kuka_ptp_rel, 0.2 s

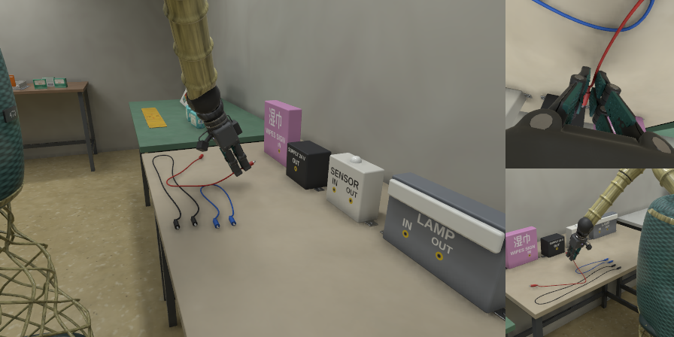R joints 122 10 41 112 -108 -36 100, 729 61 64, 43 12 -90, -18 98 5, 11. Torso joints 638. Base. Camera 557 -850 400, 21 91 -35, 97 -22 0

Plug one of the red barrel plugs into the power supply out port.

PTP_REL {A1 -0.60, A2 0.27, A3 -1.79, A4 -2.13, A5 1.99, A6 0.64, A7 -3.04}
GRIP(0.0)
SET_torso({t1 -1.3})
